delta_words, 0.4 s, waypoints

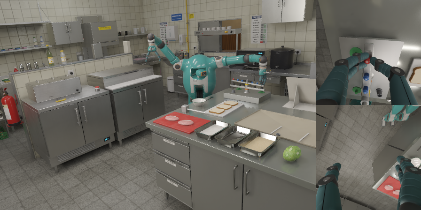R -80 349 2549, 0 100 0, 98 0 -19, 126, tips 0 -75 146, 12 74 147, -12 74 147. L 954 626 2272, 4 100 7, -73 7 -68, 3, tips 0 11 145, 12 -7 145, -12 -10 145. Base. Camera 792, -3 32 95, 100 9 0

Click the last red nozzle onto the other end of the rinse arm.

R right 1 up 2 tipaway 0 L up 18 away 1 tipnear 1 tipright 1 close 3t500490496i500506498m500507498 B500500500
